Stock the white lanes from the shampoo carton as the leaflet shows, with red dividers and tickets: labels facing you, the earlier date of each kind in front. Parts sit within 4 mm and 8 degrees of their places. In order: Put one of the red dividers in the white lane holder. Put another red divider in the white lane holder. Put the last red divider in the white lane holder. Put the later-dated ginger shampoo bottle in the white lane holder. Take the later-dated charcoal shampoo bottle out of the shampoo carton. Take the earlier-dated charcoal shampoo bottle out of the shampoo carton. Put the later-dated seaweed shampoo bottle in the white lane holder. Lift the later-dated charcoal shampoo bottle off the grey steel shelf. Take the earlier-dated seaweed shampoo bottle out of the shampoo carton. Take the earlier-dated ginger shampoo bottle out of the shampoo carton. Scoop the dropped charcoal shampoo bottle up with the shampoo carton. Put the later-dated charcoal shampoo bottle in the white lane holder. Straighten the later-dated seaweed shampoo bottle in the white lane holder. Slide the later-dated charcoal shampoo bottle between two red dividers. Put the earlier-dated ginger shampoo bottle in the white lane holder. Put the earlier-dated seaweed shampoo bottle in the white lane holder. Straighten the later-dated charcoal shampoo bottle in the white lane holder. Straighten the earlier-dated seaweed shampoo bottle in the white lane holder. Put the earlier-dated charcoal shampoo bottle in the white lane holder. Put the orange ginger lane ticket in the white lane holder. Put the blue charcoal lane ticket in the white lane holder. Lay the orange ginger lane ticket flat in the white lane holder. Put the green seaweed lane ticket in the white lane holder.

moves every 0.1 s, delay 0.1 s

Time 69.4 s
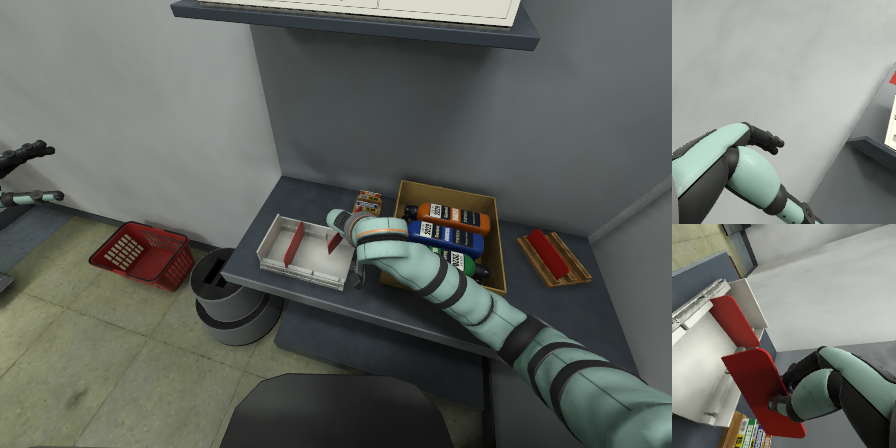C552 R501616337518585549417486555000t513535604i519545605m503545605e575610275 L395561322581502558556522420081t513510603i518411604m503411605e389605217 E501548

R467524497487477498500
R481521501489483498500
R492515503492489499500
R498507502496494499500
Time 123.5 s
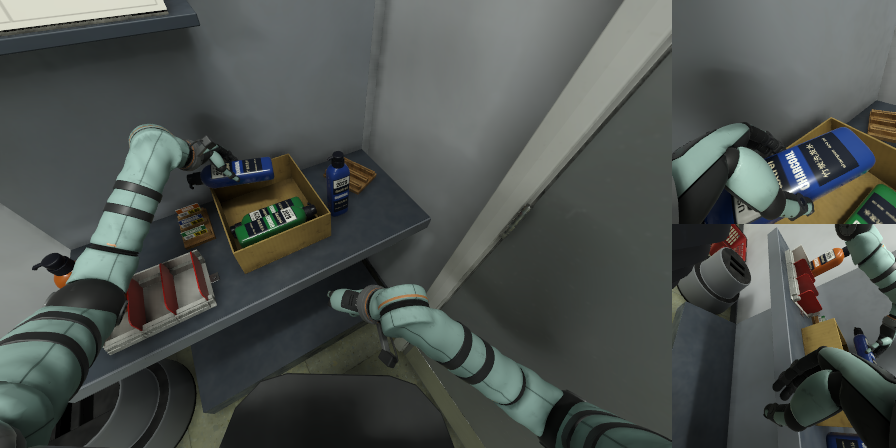C552 R504639303507594532405497531015t512526604i518553605m504553605e584620249 L431609378550586510523498403051t512492605i517430605m503427605e403596282 E501548

L450478474514517519500
L449480473513517519500
L449482472513516520500
L449485472512515521500
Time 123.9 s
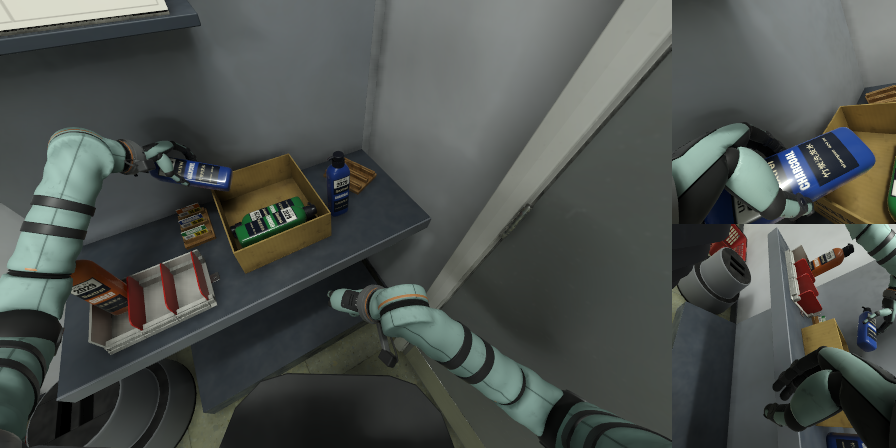C552 R504640303507594532405497531015t512526604i518553605m504553605e584619249 L408601367528594519494521403051t512492605i517430605m503427605e388593269 E501548

L449487471511514522500
L449490470510513523500e485496471
L449494469509513524500
L450498469509512525500
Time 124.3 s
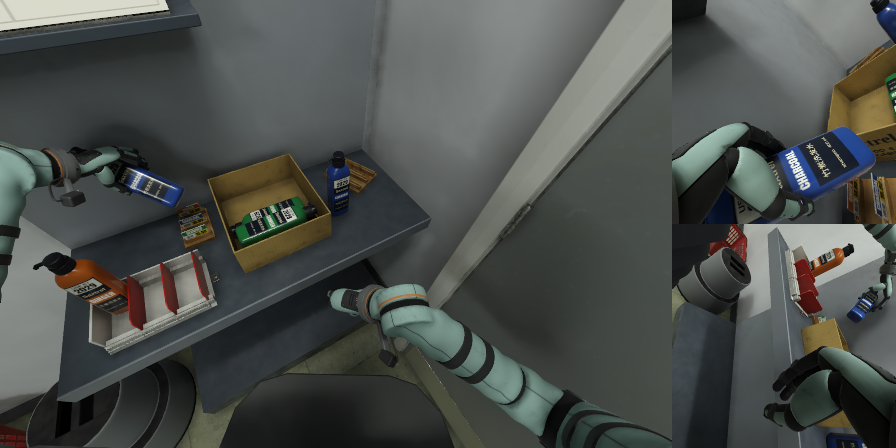C552 R504640303507594532405497531015t512526604i518553605m504553605e585619249 L385596356502595532465531412051t513492605i517430605m503427605e379590255 E501548

L451503468508511525500
L454508468507509525500
L456515468507507525500e506514473
L458522468507506526500
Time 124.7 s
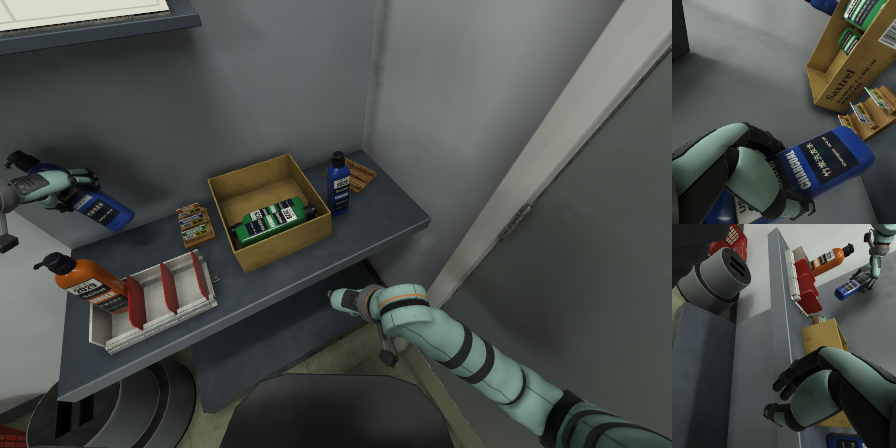C552 R505640303507594532405497531015t512526604i518553605m504553605e585619249 L363599343475586545440523423051t513493605i517430605m503428605e377591242 E501548

L463528470506504525500
L469534474506502523500
L478533481505500519500
L488527489504498514500
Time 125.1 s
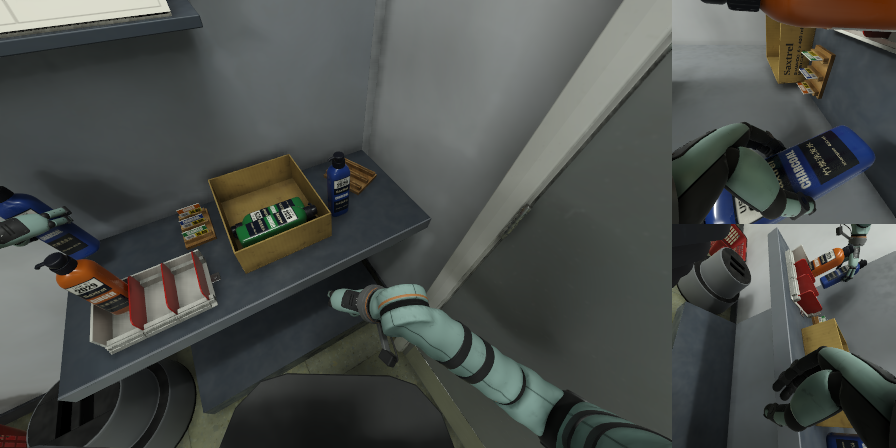C552 R505640303507594532405497531015t512526604i518553605m504553605e585619250 L345611331451567556429506430051t514493605i517430605m503428605e383601231 E501548

L495516495503498508500
L499505498t500457486i500529493
hold
hold
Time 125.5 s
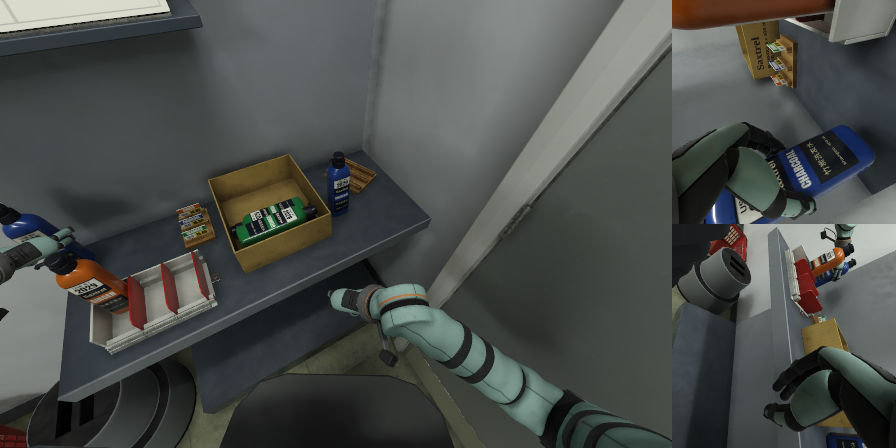C552 R505640303508594532405497531015t512526604i518553605m504553605e585619249 L341620329442557557430500429051t514493605i517430605m503428605e389606229 E501548

hold
hold
hold
L502496499
hold
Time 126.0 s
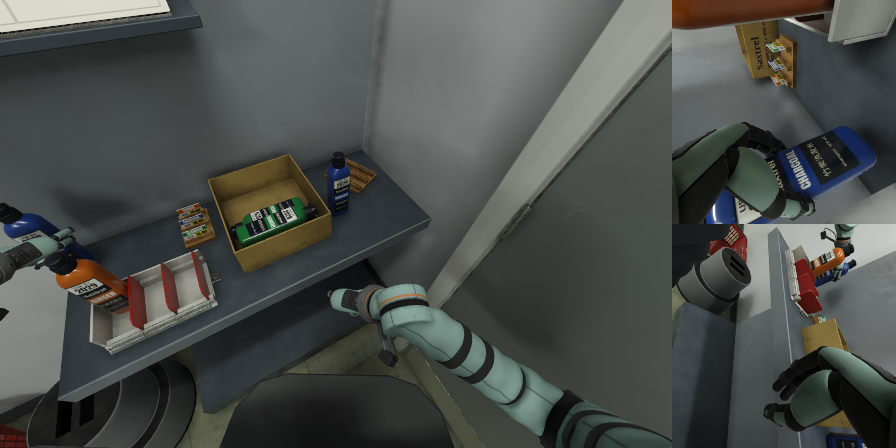C552 R505640303508594532405497531015t512526604i518553605m504553605e585619249 L341620329442558557430500429051t513492605i518430605m503427605e389606229 E501548

hold
hold
L500500501500497501500
L499504504500495502500
L500507504500496501500
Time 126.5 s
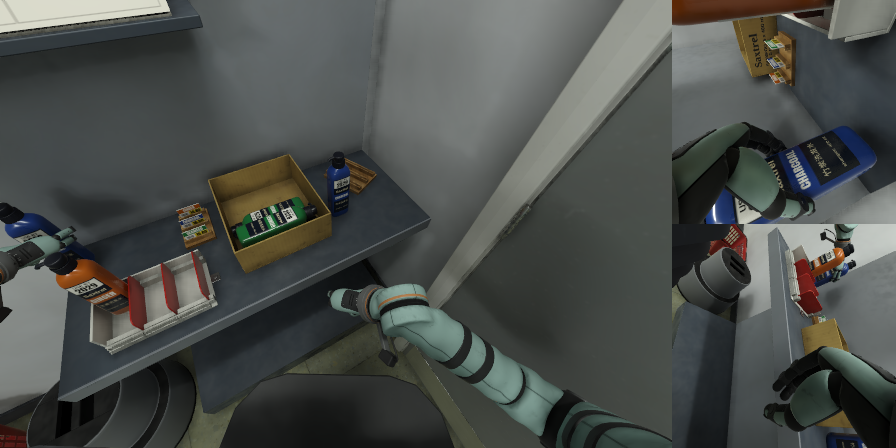C552 R505640303508594532405497531015t512526604i518553605m504553605e585619250 L341621330439557555432499427051t513492605i518430605m503427605e389607230 E501548

L501510501e507507506
L501509499
L501505499
L501501498
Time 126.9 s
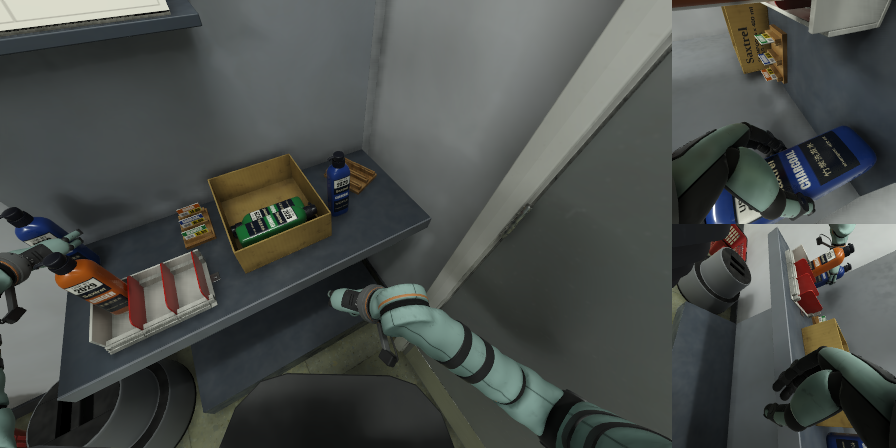C552 R505640303508594532405497531015t512526604i518553605m504553605e585619249 L340625330438557554434499425051t513492605i518430605m503427605e392609232 E501548

hold
hold
hold
L501498500t500467492i499522496m500513498
Lt500488499i500508499m500504499
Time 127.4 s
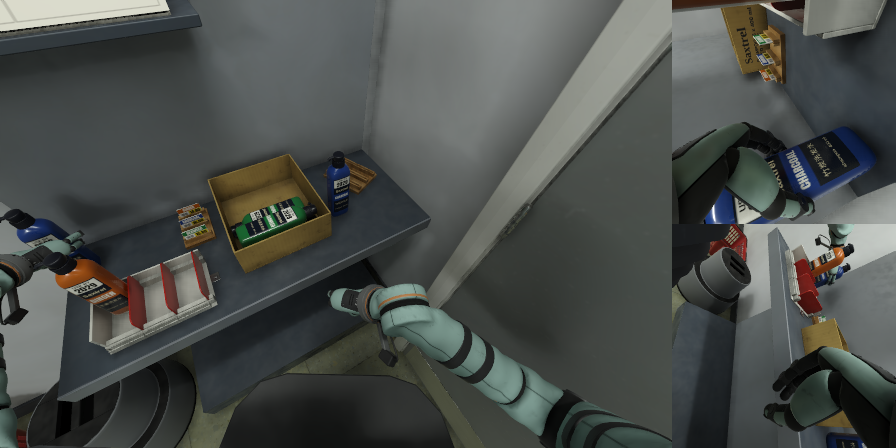C552 R504640303508594532405497531015t512526604i518553605m504553605e585619250 L340626330438557554434499425051t513492605i518430605m503427605e392609232 E501548

Lt501500500i500499500m500499500
Lt501500500i500499500m500499500
Lt500499500
Lt500482499i499509500m500505500
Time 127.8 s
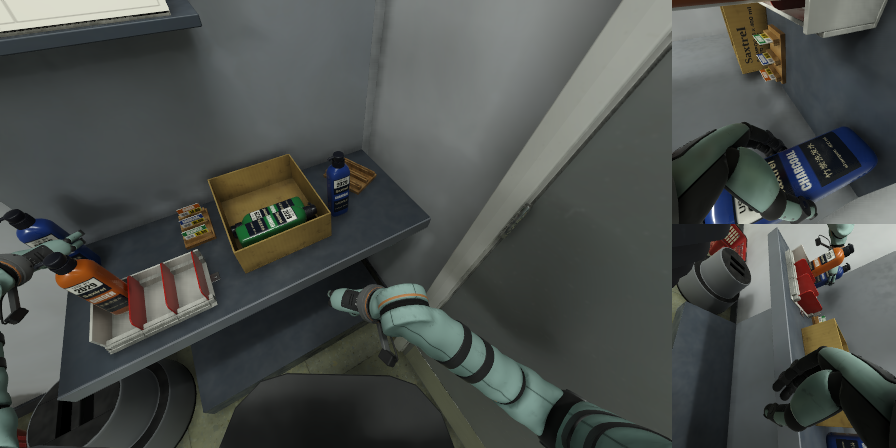C552 R504640303507594532405497531015t512526604i518553605m504553605e584619250 L340626331438557554434499425057t514496605i518428605m503426605e392609232 E501548

Lt501466494i499520498m500511499
L501498499t501469495m500510499
L501498498t500491500i500506500m500503500
L502498497t500504500i500498500m500498500
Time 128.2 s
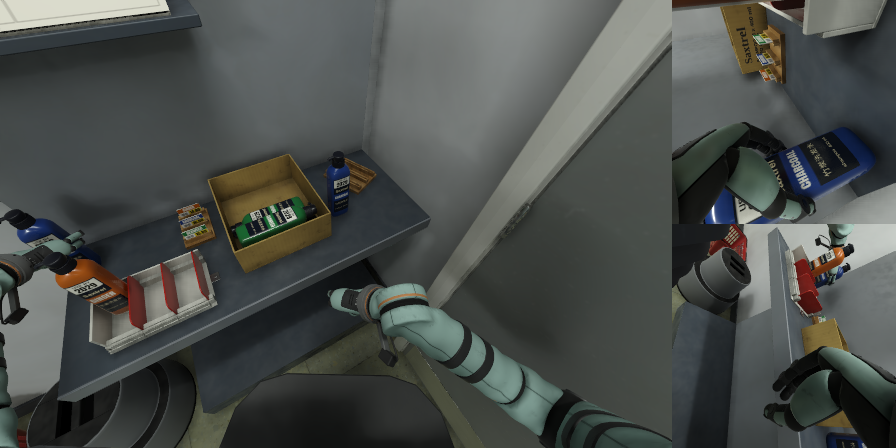C552 R504640303507594532405497531015t512526604i518553605m504553605e584620250 L340626331438557554434499425053t514493605i518429606m503426605e392609232 E501548

L504497496t500505500i500497500m500498500
L507496494t500501500i501500500m500501500
L513494488t500501500i501500500m500500499
L519490485499500499500t500503500i500495500m500496500
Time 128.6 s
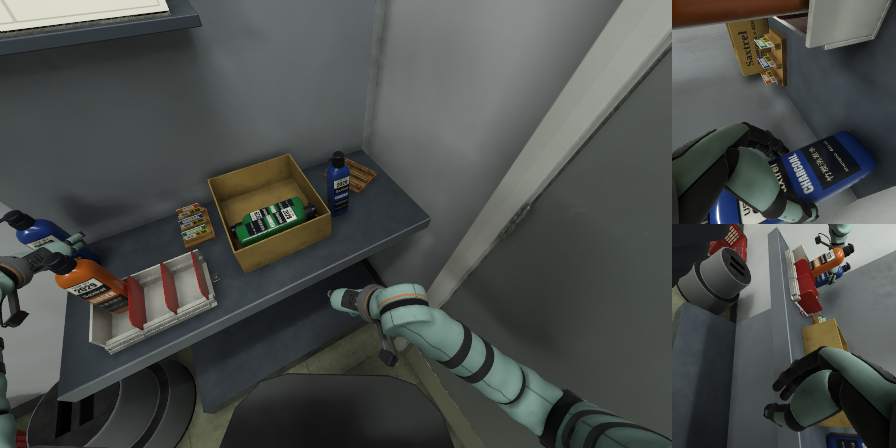C552 R504640303507594532405497531015t512526604i518553605m504553605e584620250 L342625328438557554434499425058t514497605i518427606m503425606e392610230 E501548

L521479490495501495500t499507500i499491500m500492500
L520468498490501491500
L520461507487499489500e470474513
L521459515486497489500t500501500e469469524
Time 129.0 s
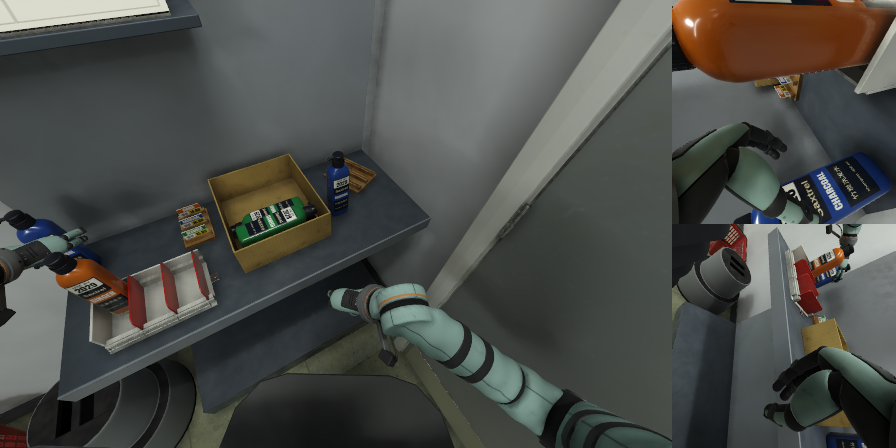C552 R504640303507594532405497531015t512526604i518553605m504553605e584620250 L351616326444568547434497425072t513503605i518419606m503418605e389607226 E501548

L523460522486494490500e471465532
L527465526487491491500
L532476529488487492500
L536487532490484494500
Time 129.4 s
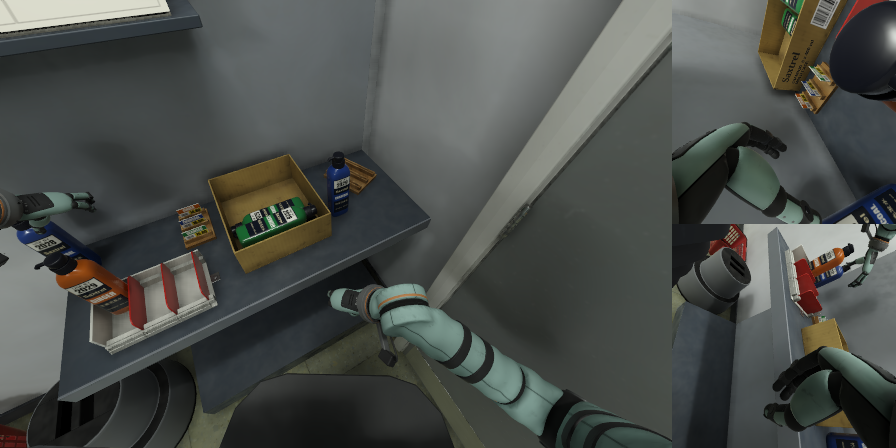C552 R504640303508594532405497531015t512526604i518553605m504553605e585620250 L362601335450583526442490419073t513504605i517419606m503418605e377592239 E501548

L540499533492482495500e506490547
L544509532494480496500e516501547
L547515530497479496500e524508544
L549517527498479495500e529512541
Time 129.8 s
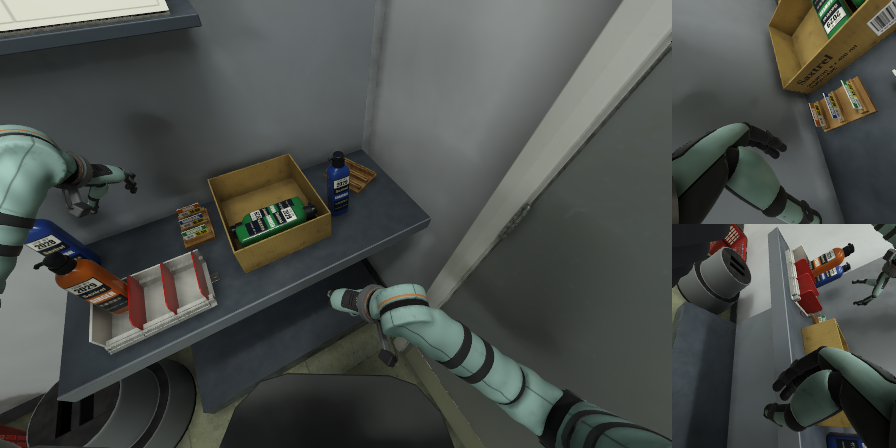C552 R504640303508594532405497531015t512526604i518553605m504553605e584619249 L380603349452588501466482407073t513504605i517419606m503418605e378586259 E501548

L550517525499480494500e533513538
L551517523500480493500
L552514521500479492500
L552512519500480491500
